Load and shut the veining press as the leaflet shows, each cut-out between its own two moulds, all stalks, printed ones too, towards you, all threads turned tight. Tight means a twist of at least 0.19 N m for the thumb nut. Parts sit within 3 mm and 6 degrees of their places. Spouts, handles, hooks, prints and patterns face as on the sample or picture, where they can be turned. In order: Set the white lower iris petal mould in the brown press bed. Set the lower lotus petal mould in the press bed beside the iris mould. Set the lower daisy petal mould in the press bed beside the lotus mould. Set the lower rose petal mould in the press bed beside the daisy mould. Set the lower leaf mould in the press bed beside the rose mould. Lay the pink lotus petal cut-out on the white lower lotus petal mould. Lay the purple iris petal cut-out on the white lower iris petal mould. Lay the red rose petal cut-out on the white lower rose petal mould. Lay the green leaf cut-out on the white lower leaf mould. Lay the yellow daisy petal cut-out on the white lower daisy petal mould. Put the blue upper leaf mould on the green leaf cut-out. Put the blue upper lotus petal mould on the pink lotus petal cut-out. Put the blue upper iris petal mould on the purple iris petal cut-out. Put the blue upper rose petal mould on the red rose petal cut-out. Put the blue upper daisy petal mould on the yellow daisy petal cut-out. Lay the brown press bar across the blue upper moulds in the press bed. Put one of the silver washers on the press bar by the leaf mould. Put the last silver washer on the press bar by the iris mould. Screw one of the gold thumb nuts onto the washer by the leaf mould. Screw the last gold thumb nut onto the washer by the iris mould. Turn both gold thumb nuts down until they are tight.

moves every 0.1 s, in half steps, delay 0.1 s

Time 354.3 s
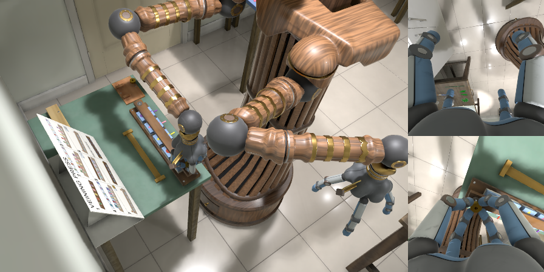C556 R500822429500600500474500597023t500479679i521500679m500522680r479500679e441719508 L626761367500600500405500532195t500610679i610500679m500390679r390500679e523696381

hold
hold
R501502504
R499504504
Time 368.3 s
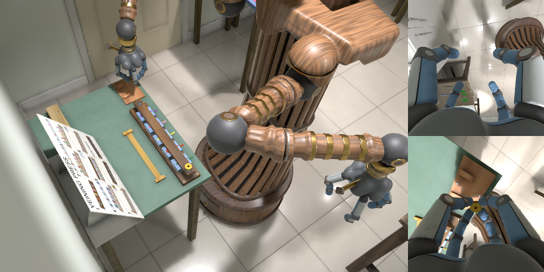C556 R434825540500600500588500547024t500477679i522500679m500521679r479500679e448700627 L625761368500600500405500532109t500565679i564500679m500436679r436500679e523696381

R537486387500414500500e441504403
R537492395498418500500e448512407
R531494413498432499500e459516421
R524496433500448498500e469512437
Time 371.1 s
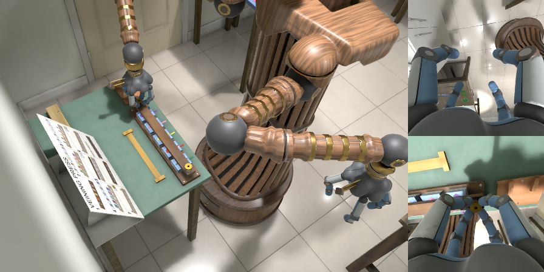C556 R443825510500600500536500593023t500478678i522500678m501521678r479500678e433704601 L624761368500600500405500531103t500561679i561500679m500439679r439500679e522696382

R500498500500572500500i492501496m499491496e498504499 L449498518500488500500t500488500i488500500m500512500r512500500
R500498500500588500500t500505498 L430498524500484500500t500488500i488500500m500512500r512500500
R500498500500594500500e498504500 L416498530500482500500t500488500i488500500m500512500r512500500
R500498502498596500500 L409500533500480502500t500488500i488500500m500512500r512500500
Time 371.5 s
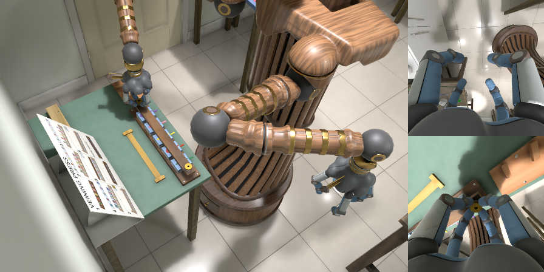C556 R443825510500600500584499555023t500478678i522500678m500521678r479500678e433705601 L610761373501600500402501521072t500545679i546500679m500454679r454500679e509702393

R500498502500598500500e498506500 L403500535500480502500t500488500i488500500m500512500r512500500
R500498502500598500500 L402500537500480502500t500489500i488500500m500512500r512500500
R500498502500596502500e498506499 L400500539500478502500t500498499i497500499m500503499r503500499
R500498502500596500500 L402500539500476502500t500499500i499500500m500501500r501500500
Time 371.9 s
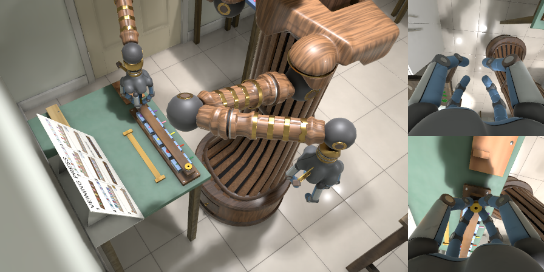C556 R443825510500600500599500485023t500478678i522500678m500521679r479500678e433706602 L588761381501600499400501505046t500532679i534500679m500466679r466500679e493714415

R500498502500596500500e498508500 L403502541500476502500t500497500i496500500m500504500r504500500e451562618
R500498502500596500500 L403504543502478501500t500496499i495500499m500505499r505500499
R502498501500596500500e499508496 L403504543502478501500t500494497i491500496m500509496r509500496
R502498501500598500500 L403506543501476504500t500501500i499500500m500501500r501500500
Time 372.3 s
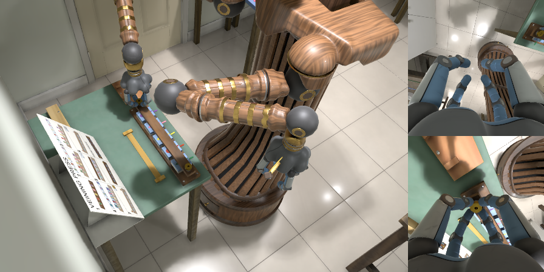C556 R443825510500600500564500423023t500478678i522500678m500521679r479500678e433708603 L566762390502600500401501487038t500529677i529500677m500471677r471500677e484729440

R502498501500598500500e499508502 L406510544501476504500t500499500i498500499m500502499r502500499
R502498501500596500500 L408512546500476502500t500497499i495500498m500505498r505500498e496560624
R502498501500596500500 L408516548500476502500t500502501i502500501m500498501r498500501e504536641
R502498501500596500500 L409522550501478504500t500502501i502500501m500498501r498500501e512524643
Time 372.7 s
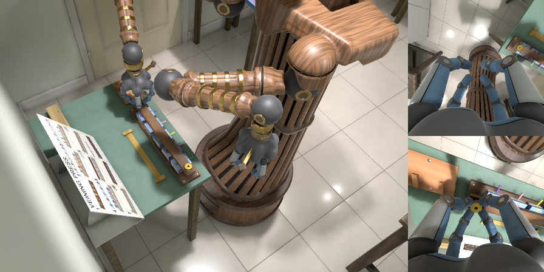C556 R443825510500600500495500400023t500478678i522500678m500521679r479500678e433709604 L545764400501600499405501469034t500528677i526500676m500474676r474500676e483742468

R502498501500596500500 L411526551503478503500t500499500i499500500m500501500r501500500e520516641
R502498501500598500500 L415530548500476502500t500495498i494500498m500506498r506500498e533496642
R502498500500598500500 L417536548500476502500e540482647
R504498499500596500500 L419544549500478502500t500502501i503500501m500497501r497500501e548474637
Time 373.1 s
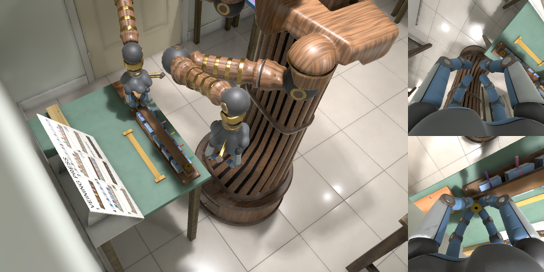C556 R443825510500600500429500429023t500478678i522500678m501521679r480500678e433711604 L526771411501600500412501453029t500526676i524500676m500476676r476500676e489742499

R504498499500596500500 L423552549500480502500t500504502i506500503m500494503r494500503e553468621
R502498500500596500500 L430560545499480502500t500504502e556462610
R502498500500596500500i491502496m498490495r507498497e499508504 L438568543499482504500e554458592
R504498499500596500500 L445578539499484504500e547490569
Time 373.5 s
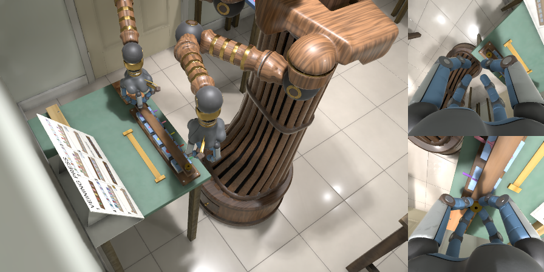C556 R443825511500600500400500494023t500478678i522500678m501520678r479500678e433713605 L510784422501600500420501440039t500530678i529500679m500471679r471500679e501734523

R504498499500596500500 L452586534499486502500e538536551
R502500500500596500500 L465592525499490502500e530560532
R502498500500596500500 L473592518500492502500e523562521
R502498500500598500500 L484584510500494502500e517550512
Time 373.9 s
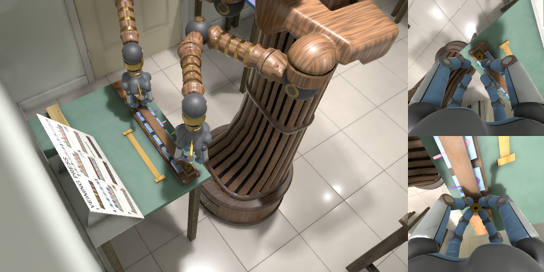C556 R443825511500600500422500562023t500478678i522500678m500520678r479499679e433715606 L501804428501600500426501433039t500530679i529500679m500471679r471500679e508744531

R502498500500598500500 L491578506e515544511
R502496500500572500500 L497562503e509532504
R502494500500532502500i493501496m500491495r508500496 L500544500
L502526500
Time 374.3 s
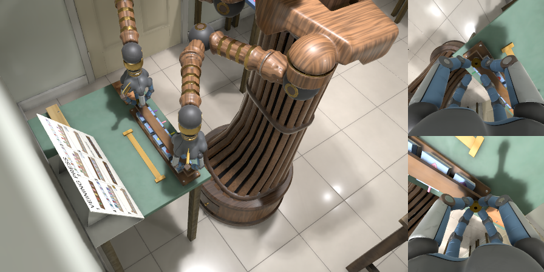C556 R443825511500600500462500593023t500477679i521500678m499520678r479499679e433717607 L499818429500600500426500432039t500530679i529500679m500471679r471500679e510752532

L504510499
R502494500500498500500
hold
hold
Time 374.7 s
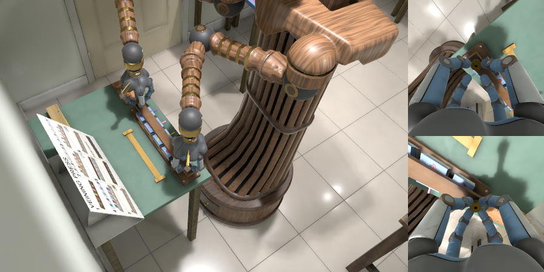C556 R443825511500600500462500592023t500477679i521500678m499520678r479499679e433717607 L499819429500600500426500432039t500530679i529500679m500471679r471500679e511752532

hold
L503500497500498500500
L503500495
L503500495500500500500
Ri493500497m501491496
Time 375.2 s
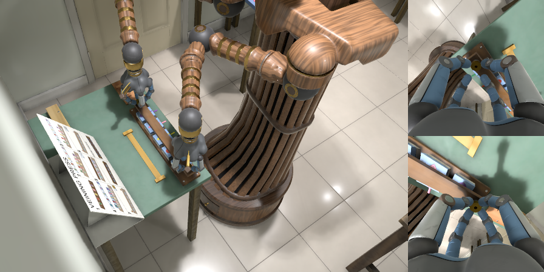C556 R443825511500600500462500592023t500477679i521500678m499520678r479499679e433717607 L499819429500600500427500432039t500530679i529500679m500471679r471500679e510752532

L504498499
hold
Rt500504498i495500498m501493497r506500497 L502500500500498500500
R502498500500498500500t500502499i498500499m500498499r502500499 L502502500500488500500
R502500500500494500500t500499500i501500500m500501500r499500500 L504504499500474500500
R502500500500484500500t500499500m500501500r499500500 L504508499500460500500
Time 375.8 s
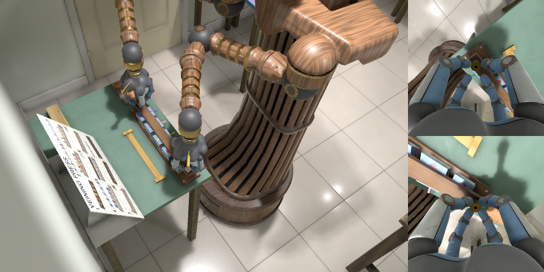C556 R443825511500600500461500592024t500477679i522500679m500521679r478499679e433717607 L499819429500600500431500427039t500530679i529500679m500471679r471500679e510752532

R502500500500470500500t500498500i502500500m500502500r498500500 L502510500500450500500
R502498500500444500500t500498500i503500500m500503500r498500500 L502510500500450500500
R504498499500418500500t500496500i504500500m500504500r496501500e499492496 L502508500500456500500
R504498499500408502500 L504508499500470502500
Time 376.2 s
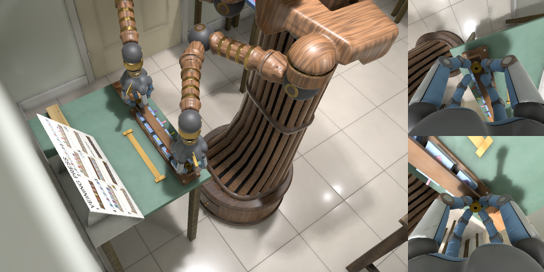C556 R443825511500600500433500575030t500474679i525500679m499523679r476499679e433717606 L499822429501600500461500408039t500530679i529500679m500471679r471500679e510750532

R504498499500408502500t500499500m500504500e499488496 L504508499500484502500
R504498499500408500500i501500500 L503510497500492500500
R502498500500406500500i501500500m501502500e501490494 L501512498
R502500500500406500500 L502510500
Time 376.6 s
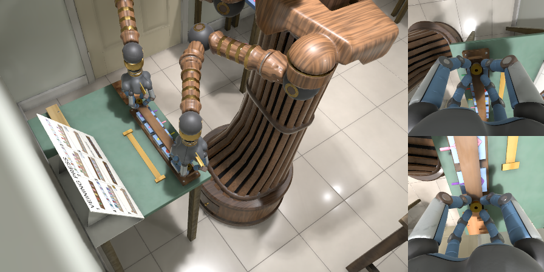C556 R443825511500600500401500514035t500472679i527500679m499527679r473500679e433714605 L500824429500600500472501404039t500530679i529500679m500471679r471500679e510751532

R502498500500408500500e501490494
R502498500500408500500
R501498498500406500500e499492496 L504500499
R503498497500406500500
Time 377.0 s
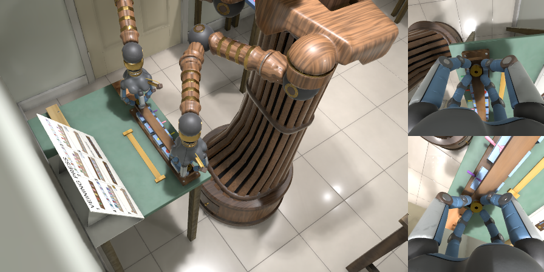C556 R443825511500600500416500446036t500472679i528500679m500528679r473500679e433712605 L500825429500600500472500404039t500530679i529500679m500471679r471500679e510751532

R504498499500408500500e500492490
R504498499500408500500
R502498500500406500500
R502498500500406502500e499496496
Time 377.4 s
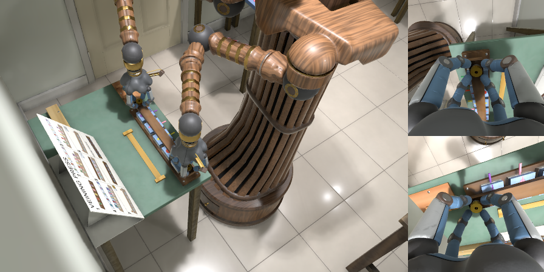C556 R443825510500600500471500404036t500472679i528500679m500528679r473500679e433710604 L500825429500600500472500404039t500530679i529500679m500471679r471500679e510751532

R502498500500408502500
R504498499500408500500e500490492
R502498500500408500500
R502498500500408502500e499496496
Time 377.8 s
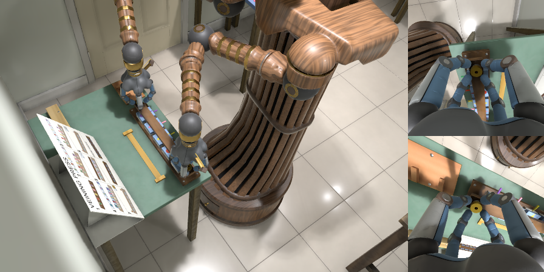C556 R443825510500600500540500409036t500472679i528500679m500528679r473500679e433708603 L500825429500600500472500404039t500530679i529500679m500471679r471500679e510751532

R502498500500406502500
R504498499500406500500e500494492
R504498499500408500500
R502498500500408500500e501494494
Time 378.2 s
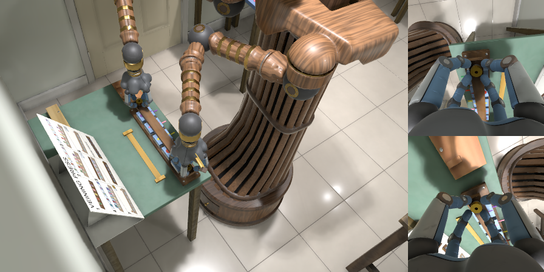C556 R443825510500600500590500457036t500472679i528500679m500528679r473500679e433707602 L500825429500600500472500404039t500530679i529500679m500471679r471500679e510751532

R502498500500408500500
R502498500500406502500e499496496
R502498500500406502500
R502498500500408500500e500496498
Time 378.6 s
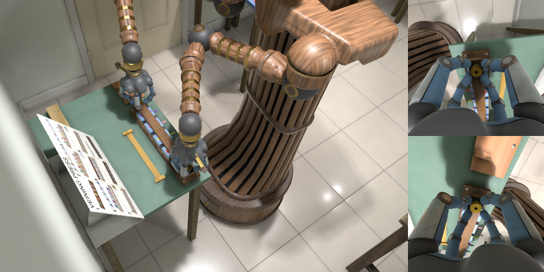C556 R443825510500600500597500526036t500472679i528500679m500528679r473500679e433705601 L500825429500600500472500404039t500530679i529500679m500471679r471500679e510751532

R504498499500408500500
R504498499500406500500e500498498
R504498499500406500500
R502498500500408500500e500494500
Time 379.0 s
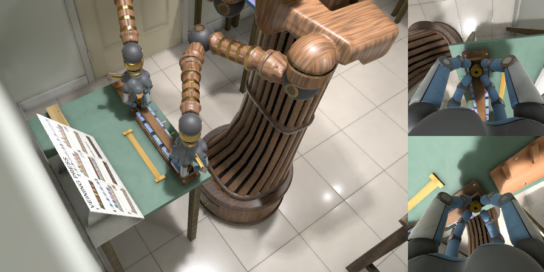C556 R443825511500600500556500583036t500472679i528500679m500528679r473500679e433704601 L500825429500600500472500404039t500530679i529500679m500471679r471500679e510751532

R502498500500408500500
R502498500500414500500e500496498
R502498500500446500500
hold
